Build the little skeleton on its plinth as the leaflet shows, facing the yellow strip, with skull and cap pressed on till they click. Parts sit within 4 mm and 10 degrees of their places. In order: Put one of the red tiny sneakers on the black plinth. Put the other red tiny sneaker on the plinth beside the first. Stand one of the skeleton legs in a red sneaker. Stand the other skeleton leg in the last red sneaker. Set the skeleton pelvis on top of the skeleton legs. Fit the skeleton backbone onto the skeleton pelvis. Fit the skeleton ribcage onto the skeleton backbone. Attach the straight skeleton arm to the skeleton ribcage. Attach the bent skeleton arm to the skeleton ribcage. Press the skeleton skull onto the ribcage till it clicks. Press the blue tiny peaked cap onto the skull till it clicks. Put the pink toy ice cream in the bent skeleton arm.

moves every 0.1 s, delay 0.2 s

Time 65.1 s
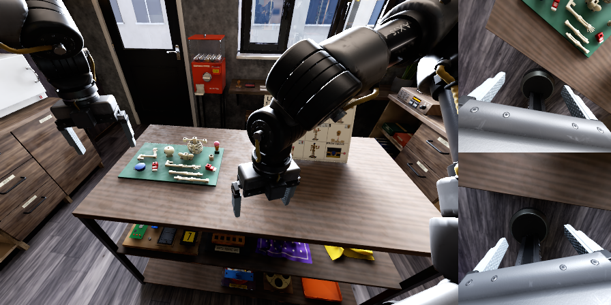C539 R516596312500600500597500526110e573505327 L418577344500600500597500526110e399500283

hold
R500498500 L500498500
R500493500e500493500 L500493500e500493500
R500485500e500485500 L500485500e500485500
R500478500e500478500 L500478499e500478500
R500474499e501476498 L500474499e501476499
R500473499e501475498 L500473499e502476499
R500477500e501478499 L500476500e501478500
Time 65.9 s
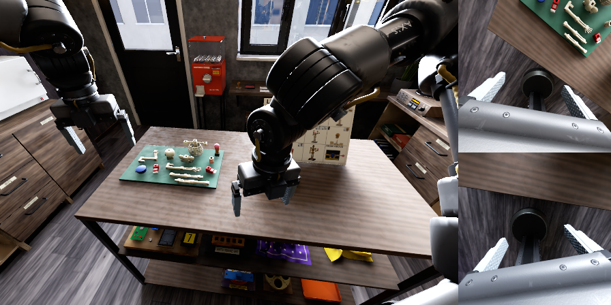C539 R516595312500600500597500526110e573504326 L418576344500600500597500526110e400499283

R500479500e500479500 L500479500e500479500
R500479500e500479500 L500479501e500479500
R500479500e500479500 L500479500e500479500
R500480500e500480501 L500479499e500479500
R500479500e500479500 L500479499e500479500
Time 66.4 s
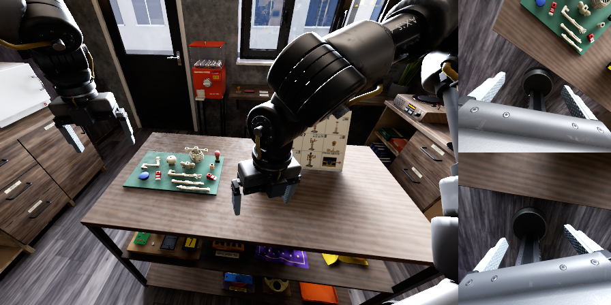C539 R516594312500600500597500526110e573504326 L418575344500600500597500526110e400499283

R500479499e500479500 L500479500e500479500
R500479500e500479500 L500479500e500479500
R500480500e500480501 L500480500e499480501
R500483500e498482503 L500484500e498481501
R500489500e498487503 L500490500e497486502
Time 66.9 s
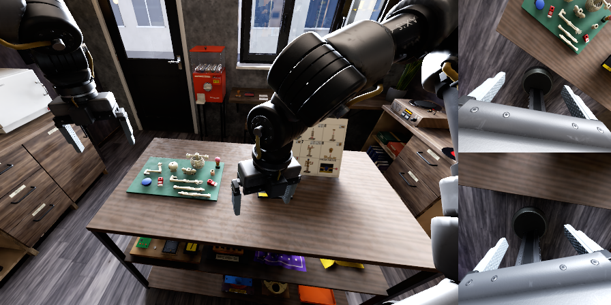C539 R516594312500600500597500526110e573503326 L418575344500600500597500526110e400498283

hold
R500500500
hold
hold
hold
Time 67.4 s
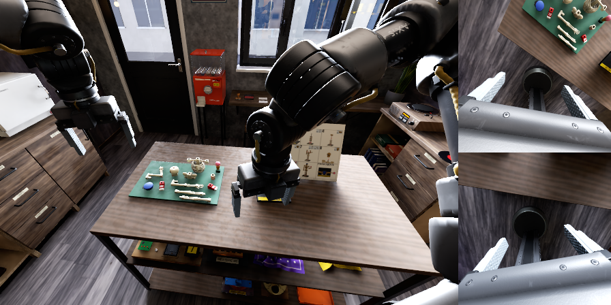C539 R516596312500600500597500526110e573505327 L418577344500600500597500526110e399500283

L496499493501502500500
L491500484503506499500
L482501470507513499500
L475502457510520499500
L471502448512525499500e437500439
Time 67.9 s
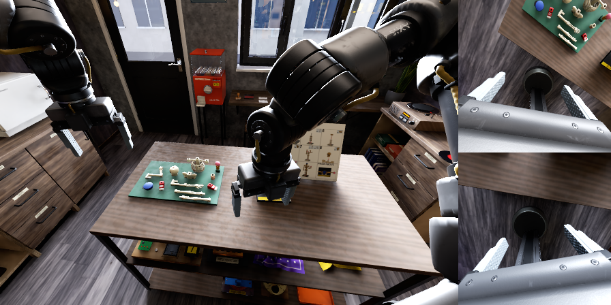C539 R515596312500600500597500526110e572505327 L416577340501600503598499520110e389499276

L472501448513526499500e442505434
L475501452512522500500e451510438
L479502459509517501500e459518449
L485502470505510501500e470520467
L490502482e483514482
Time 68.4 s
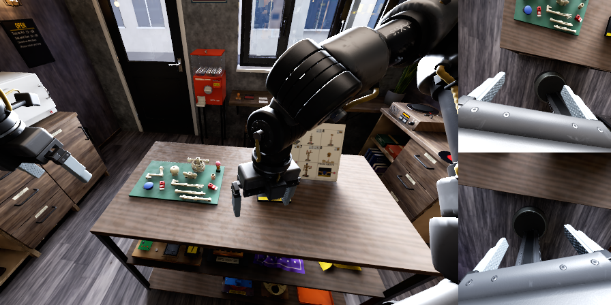C539 R516596312500600500597500526110e573505328 L402578316506597523598499479110e362503247

L495501492e495505494
Le500501499
hold
hold
hold
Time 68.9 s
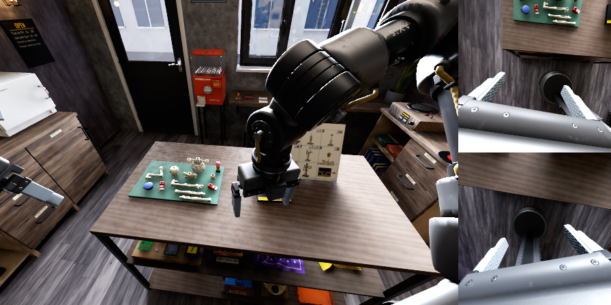C539 R516596312500600500597500526110e573505327 L398579309507596526596500474110e357506241

hold
R497505506500503501460
R495512514501508503460
R491523527502516505460
R486531537502523508460
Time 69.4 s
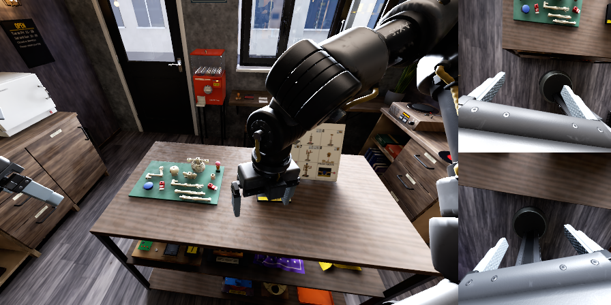C539 R515597314499600500597501523099e573508329 L398579309507596525596500474110e357506241

R484534542501528510463
R485532541501529511500e509534515
R486529538501529512500e510531511
R486527536500530512500
R486525534499529513500
